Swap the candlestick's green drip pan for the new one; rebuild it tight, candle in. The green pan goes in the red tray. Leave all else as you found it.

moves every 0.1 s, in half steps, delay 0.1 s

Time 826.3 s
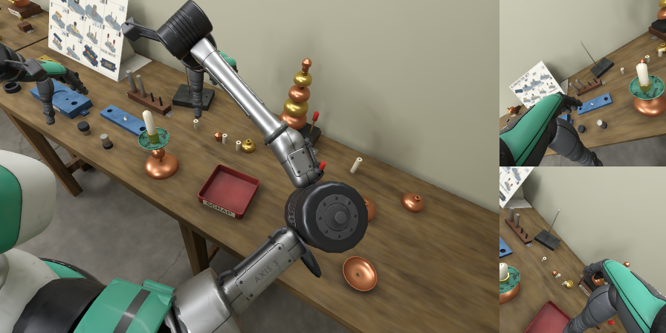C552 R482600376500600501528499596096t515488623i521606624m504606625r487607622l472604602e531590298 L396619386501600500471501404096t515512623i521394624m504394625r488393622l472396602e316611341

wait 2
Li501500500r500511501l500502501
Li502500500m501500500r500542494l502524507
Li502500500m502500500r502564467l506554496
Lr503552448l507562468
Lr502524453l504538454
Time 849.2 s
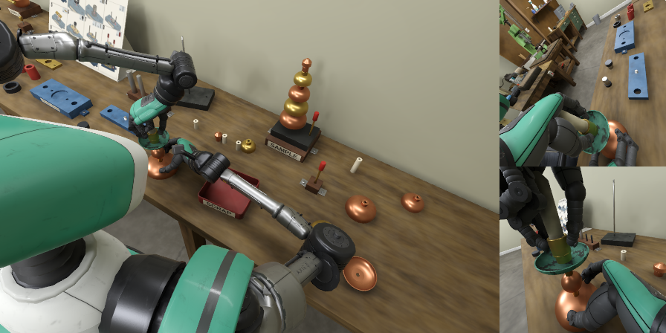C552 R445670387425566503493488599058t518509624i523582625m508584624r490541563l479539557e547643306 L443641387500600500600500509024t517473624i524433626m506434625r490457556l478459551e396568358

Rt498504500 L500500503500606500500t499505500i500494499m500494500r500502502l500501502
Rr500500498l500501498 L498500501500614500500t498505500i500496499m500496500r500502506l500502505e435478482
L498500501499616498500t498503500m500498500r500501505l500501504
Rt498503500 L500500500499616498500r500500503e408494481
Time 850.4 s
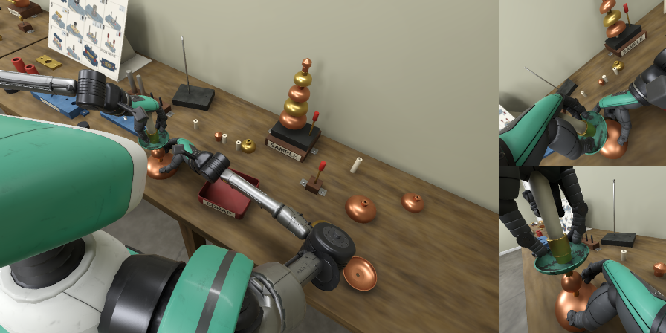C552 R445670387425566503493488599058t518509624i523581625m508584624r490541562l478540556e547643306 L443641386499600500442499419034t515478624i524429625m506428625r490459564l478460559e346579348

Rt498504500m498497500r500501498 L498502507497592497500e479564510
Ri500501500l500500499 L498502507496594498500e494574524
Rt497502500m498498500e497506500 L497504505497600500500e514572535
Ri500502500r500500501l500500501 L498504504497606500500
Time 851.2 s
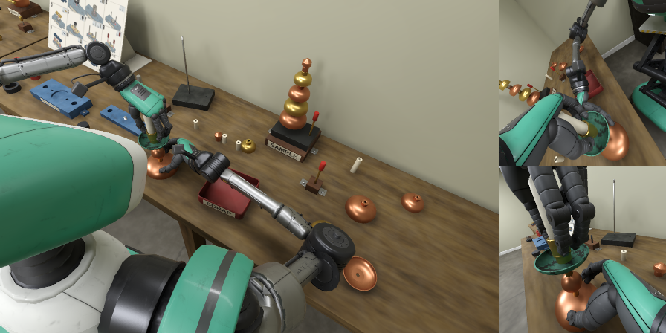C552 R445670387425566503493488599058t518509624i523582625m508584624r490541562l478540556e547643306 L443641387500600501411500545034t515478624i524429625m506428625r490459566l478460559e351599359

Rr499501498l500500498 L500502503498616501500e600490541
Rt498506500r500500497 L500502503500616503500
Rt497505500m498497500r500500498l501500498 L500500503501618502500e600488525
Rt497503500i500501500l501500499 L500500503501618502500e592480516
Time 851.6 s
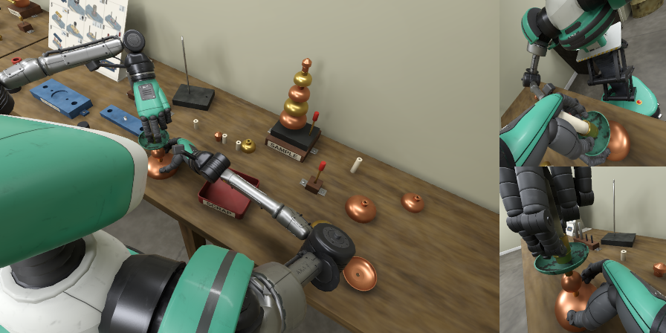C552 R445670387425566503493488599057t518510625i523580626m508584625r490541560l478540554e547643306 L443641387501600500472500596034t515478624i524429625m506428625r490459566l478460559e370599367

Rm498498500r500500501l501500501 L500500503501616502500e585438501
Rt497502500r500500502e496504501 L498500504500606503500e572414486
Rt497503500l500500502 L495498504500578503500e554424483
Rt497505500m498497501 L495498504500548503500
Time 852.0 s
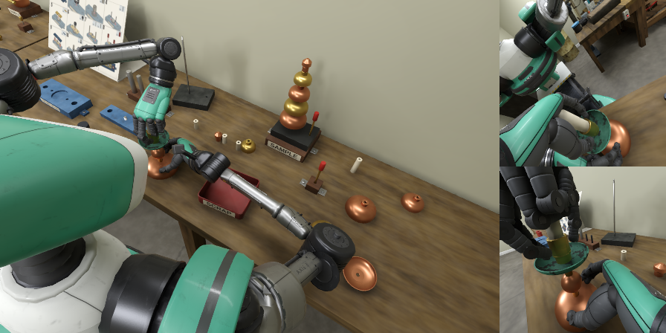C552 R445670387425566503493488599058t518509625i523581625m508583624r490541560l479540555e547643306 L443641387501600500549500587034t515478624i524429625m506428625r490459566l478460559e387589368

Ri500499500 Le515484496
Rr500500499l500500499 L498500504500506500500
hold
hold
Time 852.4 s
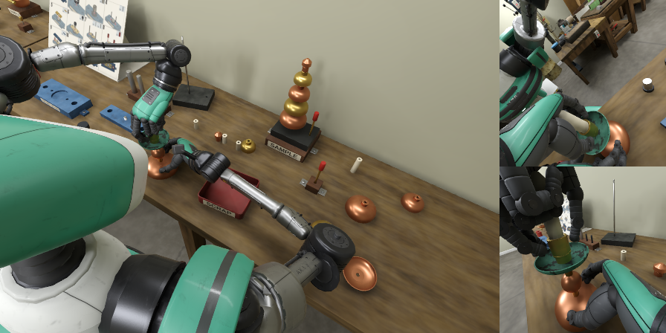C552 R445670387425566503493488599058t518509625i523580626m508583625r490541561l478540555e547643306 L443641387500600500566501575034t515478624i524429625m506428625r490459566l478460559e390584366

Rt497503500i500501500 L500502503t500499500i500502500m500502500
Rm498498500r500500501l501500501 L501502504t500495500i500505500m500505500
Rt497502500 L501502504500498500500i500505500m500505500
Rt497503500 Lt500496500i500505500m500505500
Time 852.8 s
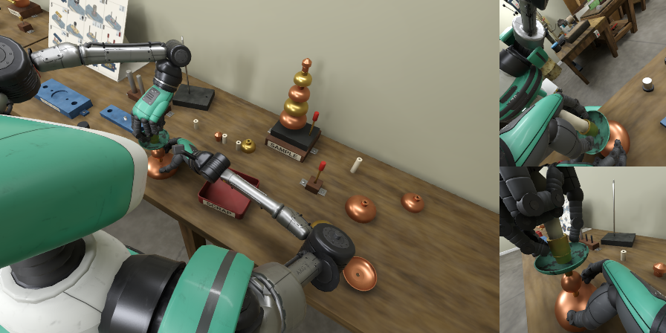C552 R445670387425566503493488599058t518509625i523581625m508583625r490541561l479540555e547643305 L443641387500600499566501575029t515475624i524432625m506431625r490459566l478460559e391584366

Rt498507499i500499499m498496500 L498500501500498500500t500496500i500501500m500505500
Rr500500499l500500499 L498500501500496500500t500496500m500505500
Ri500499500r500501498l500501498 L500500503500494500500t500498499i499503499m500501499
Rt498506500 L500502503500490500500t501491498i499506499m500503498r500500498l501500499
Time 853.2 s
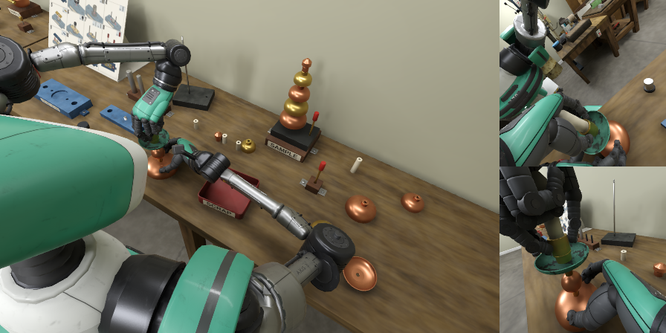C552 R445670387425566503493488599057t518510624i523580625m508584624r490541561l479540555e547643306 L443641387500600500564500577024t515473625i524433626m506435626r490459566l478460559e390584366

Rt497504500i500501500m498497500 L500502503500474500500m500504498r500500497l501500497
Rt497503500i500501500l500499500 L500500503500450500500t501490497i499506498m500505498
Rm498498501r500499501l500499501 L500500503502422499500t501489497i499507498m500505498r500500497e463502500
Rt497502500i500501500r500499502l501499502 L498502501502400499500t502488497i499507498m500506498r500500497l501499498
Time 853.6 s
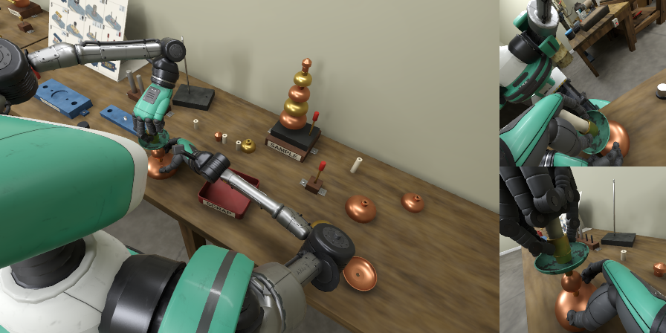C552 R445670387425566503493488599058t518509624i523581625m508584624r490542559l478541554e547643306 L443641387500600500544500590022t515472624i524434625m506435625r490459563l479460557e389585367

Rr500499503 L498500501500388500500l501499498e423500489
Rt497502500i500501500l501500502 L498502501500384500500t502487497i499508498m500507498r500500497l500500498e407514487
L498502501500384500500t502484496i499508498l500500498e395526481
Rl500500501 L498502501500386500500t503482495i498509498m499507498r500499497l500500498
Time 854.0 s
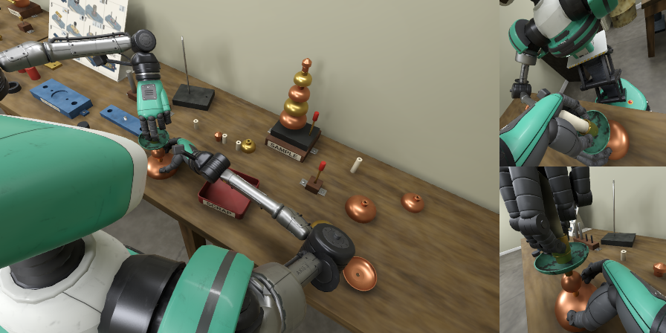C552 R445670387425566503493488599058t518509624i524582625m508584625r490541562l479540556e547643305 L443641387499600501468499595021t515472624i524435625m506436625r490460560l479460554e375586365

Rt497504500i500499500m498498500 L500502500500386500500l500499498e401498458
R499518498t498506500m498497500r500500499l500500499 L500502500502386499500r500499498l500499498
Rt498507500i500498500r500500498l500500498 L502502499502384499500r500499498
R499516498r500500497 L502502499502386499500e432474442
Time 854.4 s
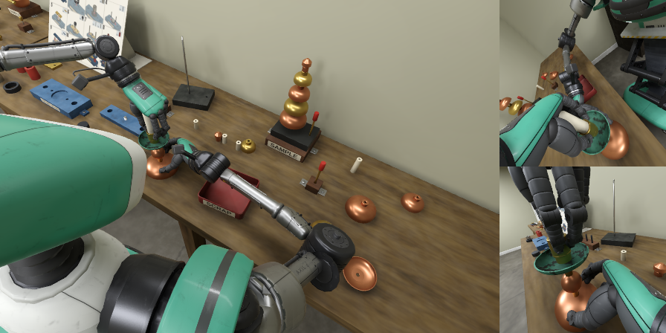C552 R445670387425566503493488599058t518509624i523581625m508584624r490541562l479540556e547643305 L443641388499600500410499543021t514472624i524436625m505437625r490459557l478459552e355587358

Rt497505500r500501498l500501498 L502502499500394500500
Rt497504500i500501500m498497501 L503502497500404500500
Rt497503500l501500500 L503500497501410502500
Rt497502500m498498501r500500501l500499501 L503502497501414502500e504450473
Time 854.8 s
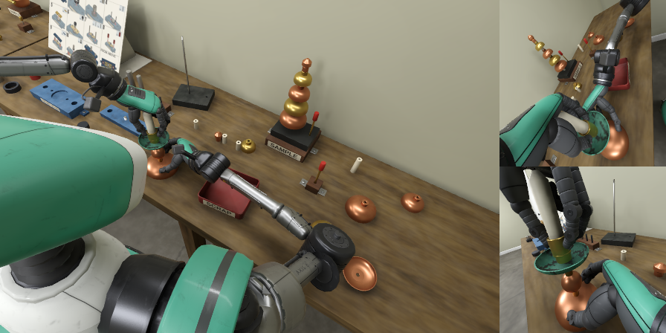C552 R445670387425566503493488599058t518509624i524580625m508584624r490542560l478541554e547643305 L443641387500600499404500472021t513473624i523437625m505437625r490458556l478459551e344581348

Rr500499502l500499502 L503502497501418502500e509470489
L502502499501414502500t507481495i499507498r499499500e515492508
Rt497503500 L503502500503406503500e529502528
Rm498498500 L503500500503398503500
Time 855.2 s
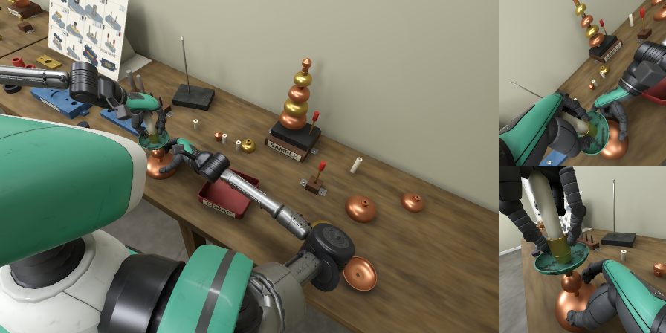C552 R445670387425566503493488599058t518509625i524581625m508583625r490541561l478540556e547643305 L442641387500600499436500423021t512472624i523436625m505436625r490458556l478459551e345575345

Rt498504500 L503500500501392502500
L504500502503386503500
Rt498505500m498497501r499501499l501500499 L504500502501384504500e620452530
L504500502501384504500t508482495
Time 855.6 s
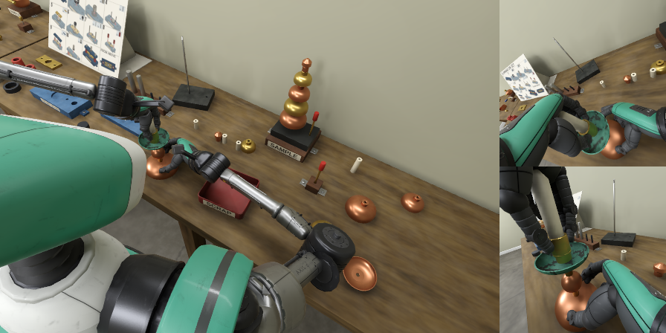C552 R445670387425566503493488599058t518510625i524581625m508584624r490541561l478540556e547643305 L442641387501600500507500400021t513472624i524436626m505436625r489457556l478459551e359570351

Rl500501499 L504500505501384504500e616476520
Rr500500499 L504500505501384504500
Rt497503500m498497500 L504498505500386503500e599494508
L502500506500386503500
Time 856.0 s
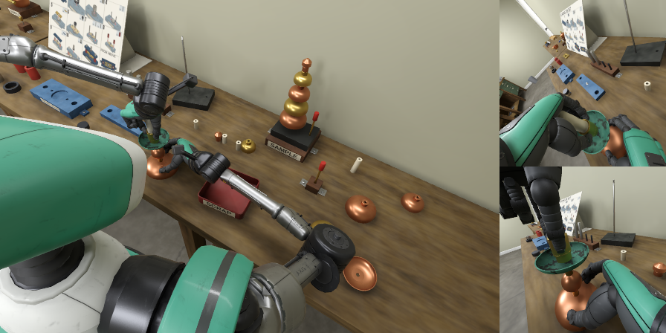C552 R445670387425566503493488599057t518510625i524581625m508584625r490541560l478540555e547643305 L443641387501600500577499436021t515471624i524435626m505436625r489457556l478459551e381565355

Rt497502500r500500501 L502498506501384502500i498510497e570514511
Rl501499501 L502500506500398503500
L501498504500426503500
L500500506500456503500
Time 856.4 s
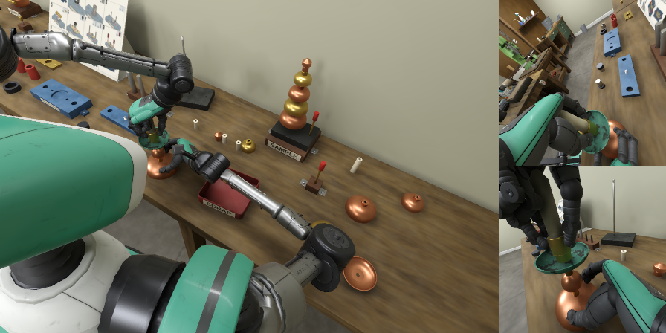C552 R445670387425566503493488599058t518510625i524581625m508584625r490541561l478540555e547643305 L443641387500600500600500505021t516471624i523434626m505436626r489457556l478459551e394567357

R498518501t497503499 L500500506501480502500
Lt503483495i499511497
Rt497504500
Rt497503500
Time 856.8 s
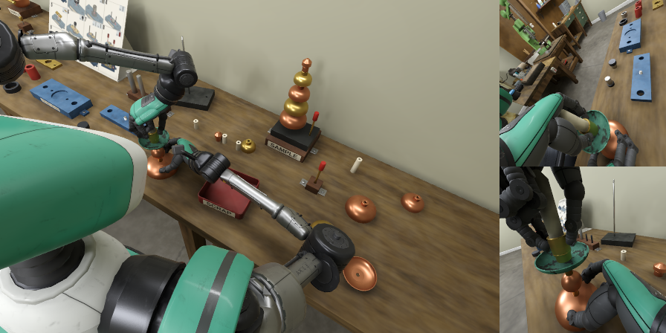C552 R445670387425566503493487599058t518510624i524581625m508584624r490541561l479540556e547643305 L443641387500600501598500518021t516471624i524434626m505436625r489457556l478459551e396569359

Rt497502500i500501500 Lt502487496i499509497m500506497
Rm498498501r500500501 L500500506498502501500t501495499i499503499m500502499
Rt497501500l500500501 L498500504498506501500t500501500i500499500m500499500
Rr500499502 L498498504500522500500t500501500i500499500m500499500
Rt497502500 L498500504500542500500t500502500i500498500m500498500
Rt497504500i500499500m498497500 L500500503499572498500t500502500i500498500m500498500e477480488
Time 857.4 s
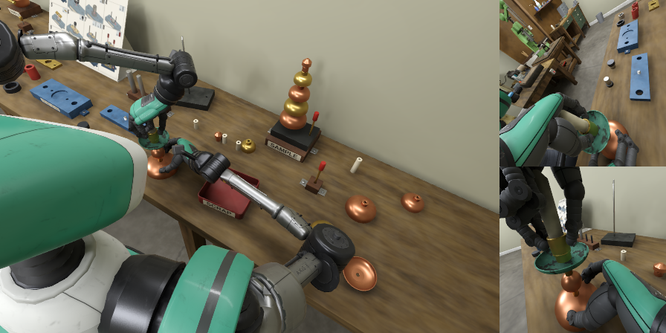C552 R445670388425566503493487599058t518509624i524582625m508584624r490541562l478540556e547643305 L443641387500600500599500513024t516473625i524433626m505435626r489457556l478459551e396569358

Rt497505500r500501499l501500499 L500500503497598500500t500505500i500495500m500494500r500500501l500500501
R499516498r500501498 L500498503500612500500r500501502e445474481
Rm498497501r500501497l500501498 L498500501500616500500i500498500m501496500r500502506l501502505
L500502500500616500500r500501504l501501503
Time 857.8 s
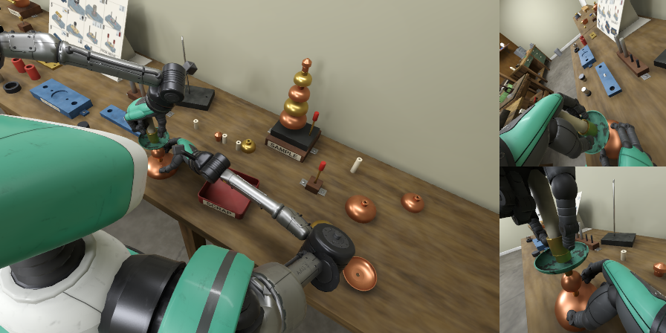C552 R445670387425566503493488599058t518510624i524581625m508584624r490541562l479540556e547643305 L443641387500600500588500453033t516477625i524428626m505429626r490458557l478459552e388565356

Rt497503500 L500502500499616498500m501500500l501503504e401504482
Rt497502500i500501500l501500500 L500500500499616498500t499500500r500500502l501501503
Rm498498500r500500501l501499501 L500500500499616498500
Rt497501500r500499502l501499502 L498502501499616498500r500500502e381572486
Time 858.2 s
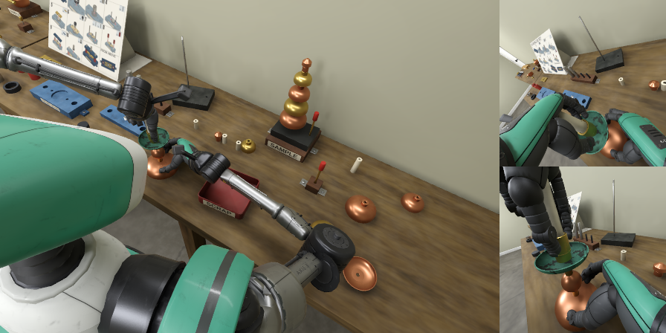C552 R445670387425566503493487599058t518510624i524581625m508584625r490541560l478540554e547643305 L443640387500600500526500404035t516478625i524428626m506428626r490459562l479462557e369565352

Rt497502500 L497504503499614498500r500500502l500500502
Rt497503500i500499500m498497501r500500501 L497504503499610498500r500500502
Rt497504500m498496501r500500499 L498502504499604498500
Rt497506500i500498500r500501498l500501498 L498502504499598498500r500501501
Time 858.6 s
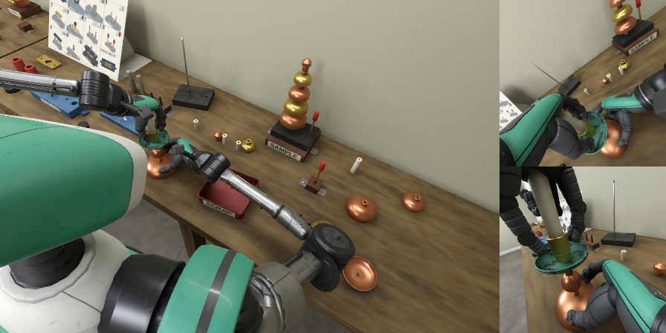C552 R445670387425566503493488599058t518510624i524582625m508584624r490541562l479539556e547643305 L443641387499600500449499414035t515478625i524428626m506428626r490459565l479462559e347579349

Rt497505500i500499500 L500500506499594498500
Rt497504500 L500502506497594497500r500501501e490564516
R498518501t497503500i500501500m498497500e498502501 L500502506496598498500e506576532
Rt497502500l500500501 L495504504497604500500
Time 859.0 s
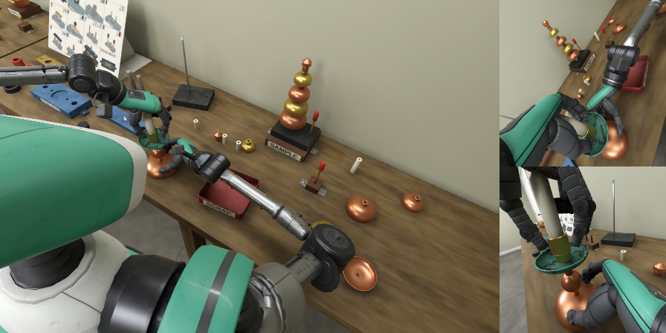C552 R445670387425566503493487599057t518510625i524580625m508584625r490541560l479540554e547643305 L443640387499600501406499465035t515478625i524428626m506428626r490460566l479462560e342589349

Rt497501500r500500501 L498502504497610500500
Rt497502500r500499502l500499502 L500502503499614498500
R499516498t497505500m498497501r500500501l501499501 L500502503497616500500
Ri500499501m498496501r500500499l501500499 L500502503497618500500
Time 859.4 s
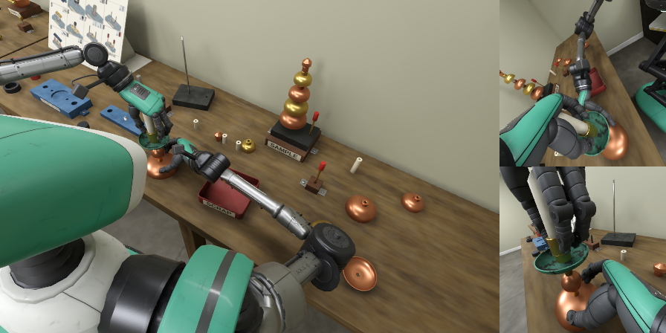C552 R445670388425566503493488599058t518509625i524581625m508584624r490541561l478540556e547643306 L443640387499600501408499538035t515478625i524428626m506428626r490460566l479461560e350598358

Ri500499500 L500500503497618500500e598504545
Rr500500498l500501498 L500500503498618501500e605488537
L500500503500616500500
Rt497503500i500501500m498497500 L500500503500616500500e595480519
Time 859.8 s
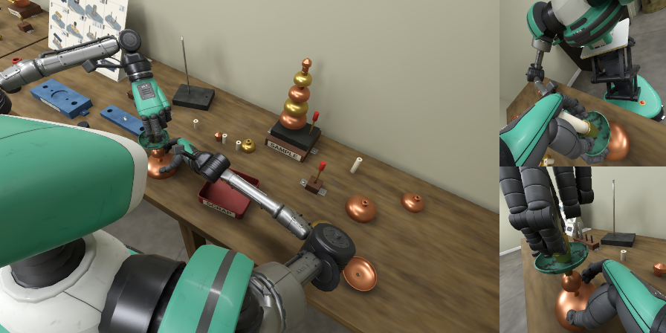C552 R445670387425566503493488599057t518510625i523580625m508584625r490541560l479540555e547643305 L443640387501600500465500594035t515478625i524428626m506428626r490460566l479461560e369600367

Rr500500501l500500501 L500502503500616503500e589450506
Rt497502499i500502500m498498500 L500500503500614503500e579412491
Ri500501500r500500502l500499502 L497498503500590503500e558418482
Rt497504500m498497501 L495498504501560502500e534446484
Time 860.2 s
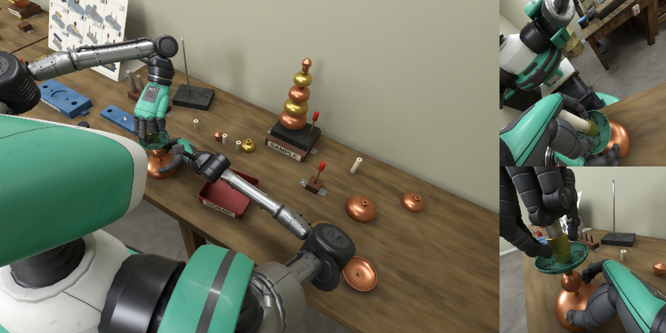C552 R445670387425566503493488599058t518510625i524581625m508584624r490541560l478540555e547643305 L443641387501600499543500590035t515478625i524428626m506428626r490460566l479461560e386591368

Rt497503500 L497500503501530502500
R498516501t497502500m498497501 L498502504
Rt497501500
L500502503500500500500
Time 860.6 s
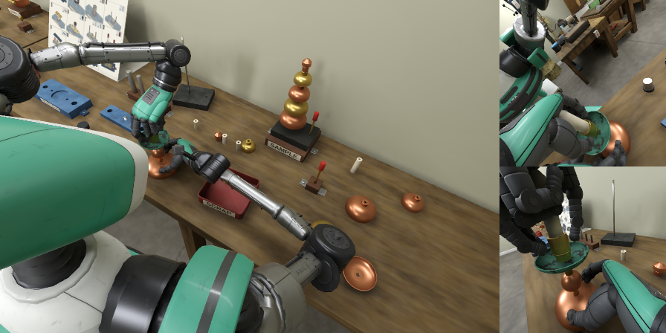C552 R445670387425566503493487599058t518510624i524582625m508584625r490541562l478540556e547643306 L443640387500600500566500575035t515478625i524428626m506428626r490460566l479461560e390584366

Rr500500501
Rt497504500 Lt500494500i500506500m500506500
Ri500499500m498497500r499500500
Rr499500499l501500499 L500500503500498500500i500507500m500506500
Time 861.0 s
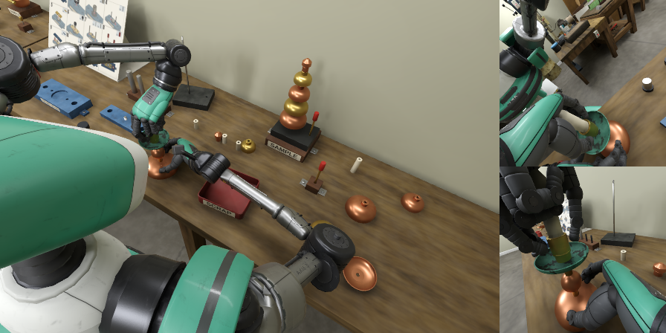C552 R445670387425566503493487599058t518509624i524582625m508584625r490541562l478540556e547643306 L443641387500600500566500575029t515475625i524431626m506431626r490460566l479461560e390584366

Rr500500498 Li500507500m500506500
L500500503500498500500t500500499i500502500m500506500
Rt497503500m498497501 L500502503500498500500t501493498i499504498m500503498
Ri500501500 L500502506500496500500t501486496i499507497m500504497r500500497l501499498
Rt497502500m498497501r500500501l500500501 L500502506500494500500t502481495i498510497m500507496
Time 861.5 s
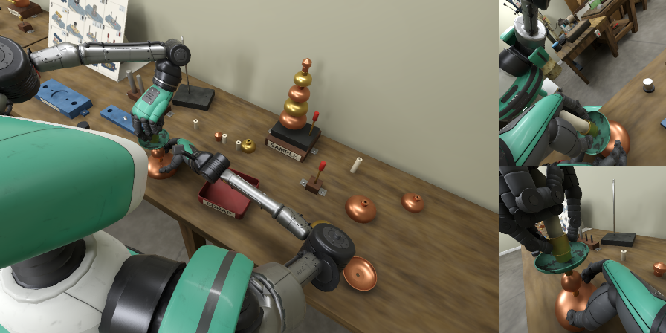C552 R445670387425566503493488599058t518510624i524581625m508584624r490541561l479540555e547643306 L443640387500600500565500576023t515474624i524435626m506436626r490460566l479461560e390584366

Rm498498501 L500500503500484500500t502488497i499507498m500505498l501499497
L500500503500464500500t502487497i499508498m500507498r500500497l501500497e489498499
Rt497503500m498497500 L500500503500438500500t502489498m499506498
Rt497504500i500499500 L498500501502412499500r500500497l500500498e456498498
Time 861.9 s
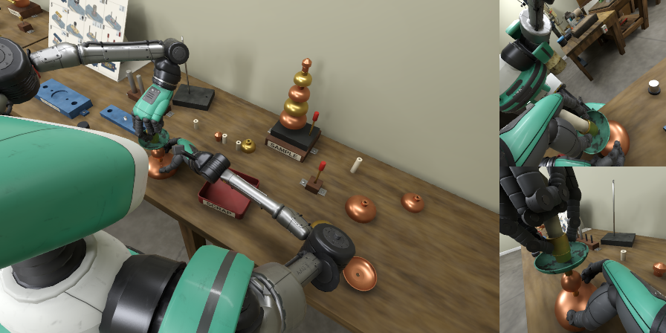C552 R445670387425566503493488599058t518510624i524582625m508584625r490541562l479539556e547643305 L443641387500600500555500583022t514472624i524435626m507435625r490460563l479460556e389585366

Rr500500499l500501499 L498502501502394499500t503488497r500499497l500500498
Rt497505500 L498502501500386500500t503487497i498508498l500500498
R497518500t497504500r500500498 L498502501500386500500t503484496i498509498m500505498r500499497l500499498e400526487
L498502501500386500500t503483495i498510497m500506497l500499498
